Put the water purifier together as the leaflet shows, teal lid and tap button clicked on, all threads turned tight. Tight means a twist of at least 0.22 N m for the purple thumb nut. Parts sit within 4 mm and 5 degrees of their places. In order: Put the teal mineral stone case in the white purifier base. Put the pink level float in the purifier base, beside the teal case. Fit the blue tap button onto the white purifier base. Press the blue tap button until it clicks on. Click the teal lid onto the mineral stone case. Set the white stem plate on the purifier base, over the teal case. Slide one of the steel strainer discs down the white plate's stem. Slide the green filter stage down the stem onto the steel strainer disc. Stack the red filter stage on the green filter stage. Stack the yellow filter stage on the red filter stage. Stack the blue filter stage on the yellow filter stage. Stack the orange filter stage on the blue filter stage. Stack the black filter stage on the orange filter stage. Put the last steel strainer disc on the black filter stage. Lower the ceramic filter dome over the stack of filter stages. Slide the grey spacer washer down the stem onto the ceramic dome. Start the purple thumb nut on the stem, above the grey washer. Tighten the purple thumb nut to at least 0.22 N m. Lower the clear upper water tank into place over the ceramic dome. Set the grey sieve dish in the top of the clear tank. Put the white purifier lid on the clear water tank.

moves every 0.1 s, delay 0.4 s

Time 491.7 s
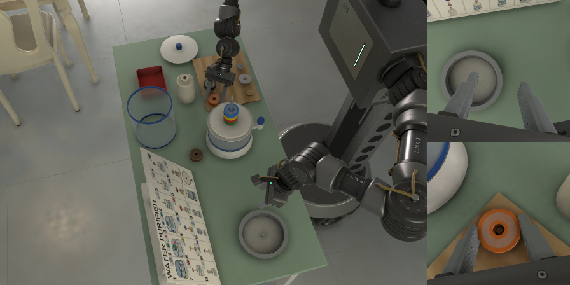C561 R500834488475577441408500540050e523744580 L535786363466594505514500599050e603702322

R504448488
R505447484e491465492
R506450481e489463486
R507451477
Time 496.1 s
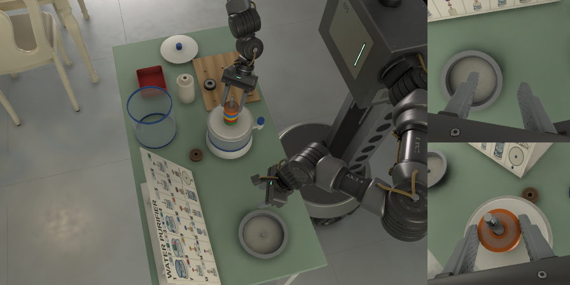C561 R515785444475577441408500540056e508706538 L535786363465594505514500599050e603702322

R502491527
R497502539
R492516547
R489523550e510523559
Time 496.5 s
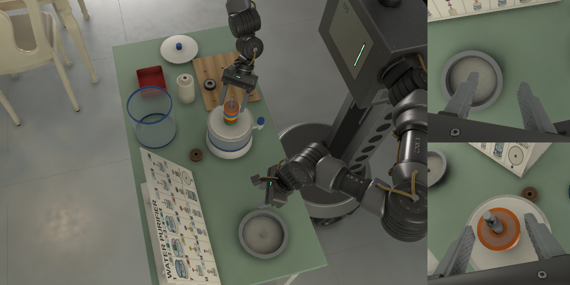C561 R515784445475577441408500540064e508706538 L535786363466594505514500599050e603702322

R488526548e513526558
R488528547e518528557
R488529546e522527553
R487531546e524524548
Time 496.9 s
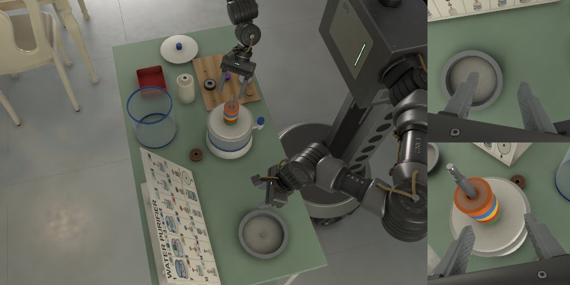C561 R513787461474577441408500540064e509708554 L535786363465594505514500599050e603702322

R487531545e525521544
R487532544e525519538
R487531543e524515532
R487532543e523514528
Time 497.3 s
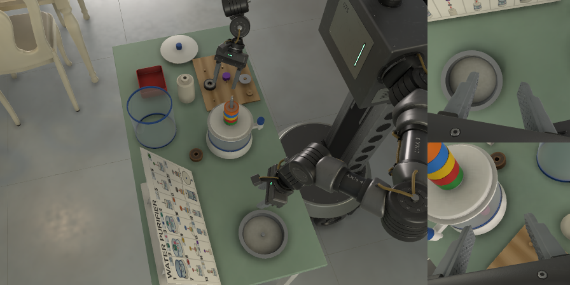C561 R509797478475577441408500540064e517719577 L535786363466594505514500599050e603702322

R488531540e520512523
R489530536e516511517
R491526528e511510510
R493523521e507508506
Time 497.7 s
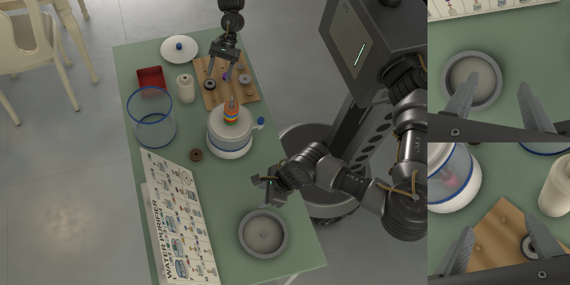C561 R503811498475577441408500540064e527727593 L535786364465594505514500599050e603702322

R496515513
R498508506
R500502502500500500500
hold
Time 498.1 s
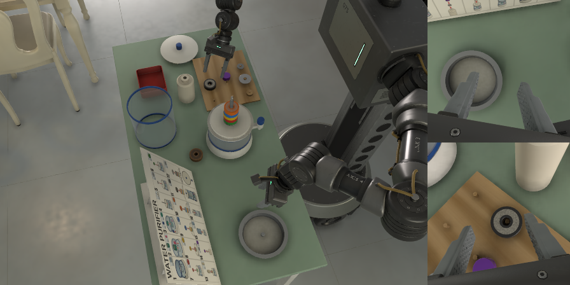C561 R499823512475577441408500540064e533731600 L535786364465594505514500599050e603702322

hold
R497505492
R494510485
R494515482
R494517485
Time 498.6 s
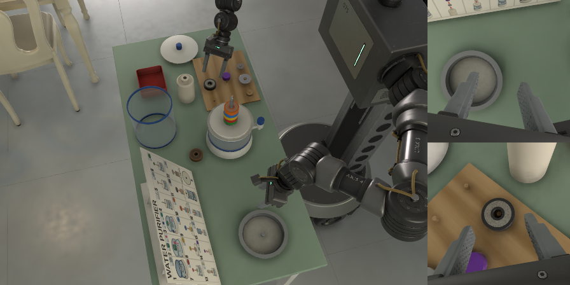C561 R498826514475577441408500539064e534733601 L535786363465594505514500599050e603702322

R497516490
R498511496499500501500
R500506499
hold
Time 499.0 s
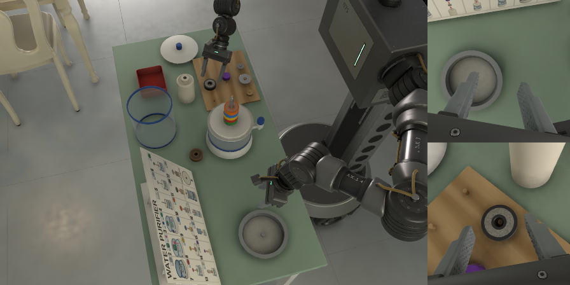C561 R496829510475577441408500539064e531736596 L535786363466594505514500599050e603702322

hold
R500500500500500500475
hold
hold
